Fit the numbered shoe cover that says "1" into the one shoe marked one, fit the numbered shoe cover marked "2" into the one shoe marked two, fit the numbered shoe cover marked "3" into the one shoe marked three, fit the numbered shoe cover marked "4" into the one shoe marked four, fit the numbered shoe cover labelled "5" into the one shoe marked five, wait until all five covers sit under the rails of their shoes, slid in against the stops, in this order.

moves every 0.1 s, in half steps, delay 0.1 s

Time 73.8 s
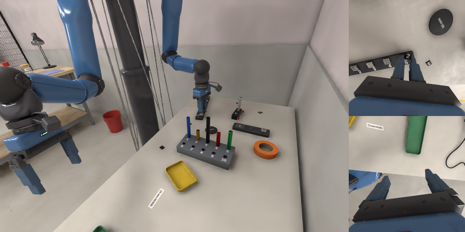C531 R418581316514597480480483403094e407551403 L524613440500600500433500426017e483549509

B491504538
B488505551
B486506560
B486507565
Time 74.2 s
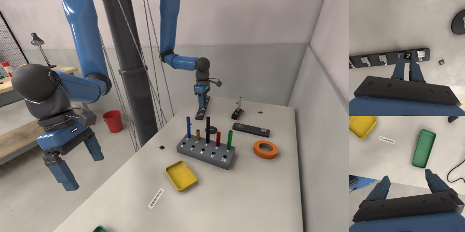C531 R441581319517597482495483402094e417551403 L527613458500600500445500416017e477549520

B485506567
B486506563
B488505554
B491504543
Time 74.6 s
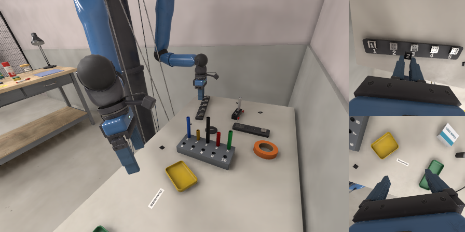C531 R469581329520597486514483402094e430551407 L527613482500600500462500408017e466549532

B494503529
B497501513
hold
hold
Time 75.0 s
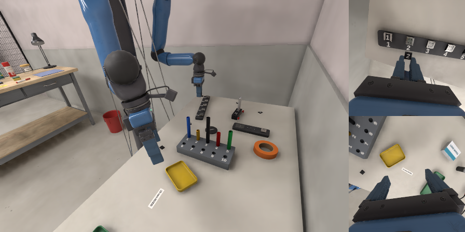C531 R477580332521597487519483403094e433551408 L526613488500600500467500406017e462549535

hold
hold
hold
L494508506
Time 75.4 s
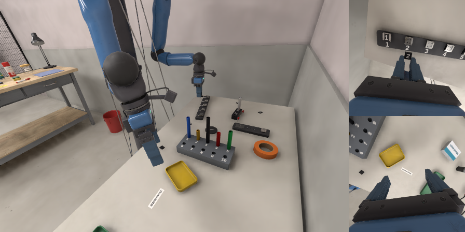C531 R476581332521597487519483403094e433551408 L526613488500600500467500406017e462549535

L489516510
L492524509
L499526504
L506518500
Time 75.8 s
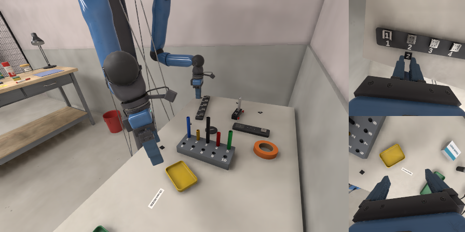C531 R476581332521597487519483403094e433551408 L525617489500600500467500406017e461549536

L508510499500498500500
L506504500
hold
hold
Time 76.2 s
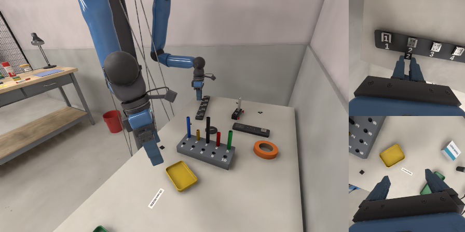C531 R476581332521597487519483403094e433551408 L527619489500600500468500405017e462549535

hold
L504502494
L511506488
L513506489
L509504497
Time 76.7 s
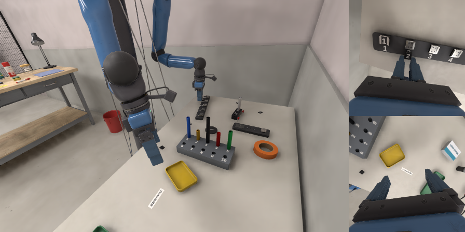C531 R476581332521597487519483403094e433551408 L528620487500600500468500405017e464550534

L506504500
L504504499
hold
L504500499
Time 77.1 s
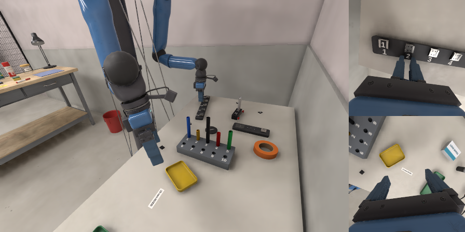C531 R476581332521597487519483403094e433551408 L529621487500600500468500405017e465550533

L506500498
L508500497
L508498497
L506500498
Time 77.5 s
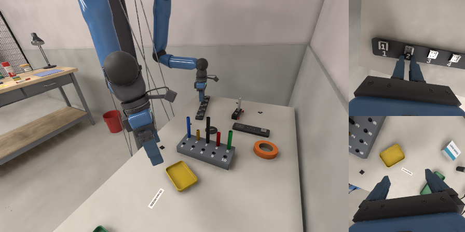C531 R476581332521597487519483403094e433551408 L531621487500600500468500405017e466551532

L504500499
L502500499
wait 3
L500500500500500500515
L500500500500500500506
hold
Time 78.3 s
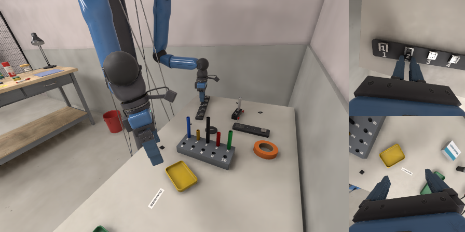C531 R476581332521597487519483403094e433551408 L531621487500600500468500405017e466551531

hold
L496500501499500498500
L489500504498500494500
L485500505497500492500
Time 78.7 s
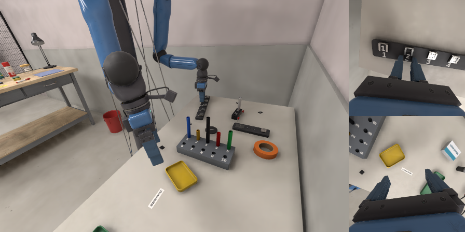C531 R476581332521597487519483403094e433551408 L531621487501600500468500405023e464550533

L489500504497500492500
L494500502497498492500
L498500501
hold
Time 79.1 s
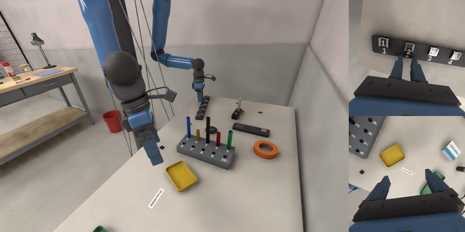C531 R476581332521597487519483403094e433551408 L528621487507600498469500405023e462549536

hold
L500500500500500500489
hold
hold
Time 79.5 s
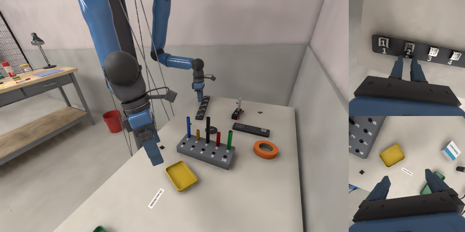C531 R476581332521597487519483403094e433551408 L529621487507600498469500405023e462549536

hold
hold
hold
L504498499
L508498497
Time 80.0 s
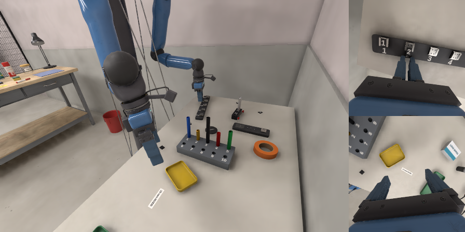C531 R476581332521597487519483403094e433551408 L529621487507600498469500405012e462549536

L511500496
L513500496
L511498496
L508498497
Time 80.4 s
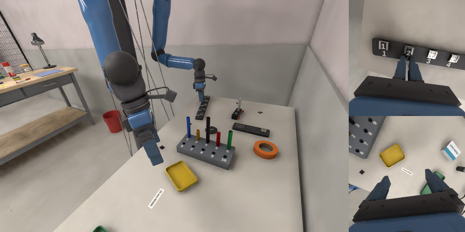C531 R476581332521597487519483403094e433551408 L531621486507600498469500405012e463550534

L506500498
hold
hold
L499486498497494499500
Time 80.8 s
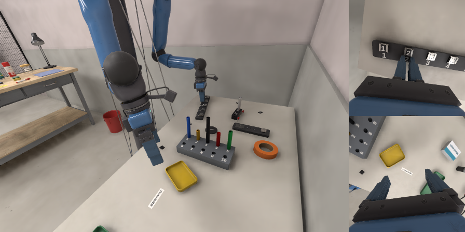C531 R476581332521597487519483403094e433551408 L532621486506600498469500405012e464550534

L494472494493482498500
L489468487488464502500
L487468481485446505520
L487470475484434509500
